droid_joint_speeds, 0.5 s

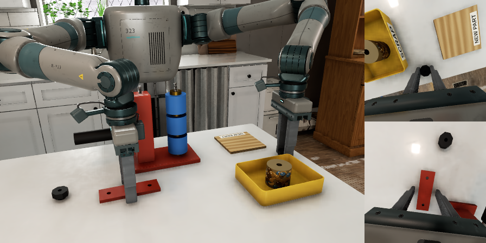R joints 89 22 -96 77 90 -83 -41, 704 -112 13, 0 0 -100, -100 -10 0, 70. L joints 107 44 -125 94 -79 66 130, 639 327 16, 0 0 -100, -100 6 0, 32. Torso joints 727. Base. Camera 1287 -101 388, -92 19 -35, 21 98 -2

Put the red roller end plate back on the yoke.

[0.05, 0.00, -0.01, 0.01, 0.05, -0.03, 0.00, 0.74, 0.01, 0.00, 0.00, 0.00, 0.00, 0.01, 0.00, 0.99, -0.004, 0.000, 0.000, 0.000]
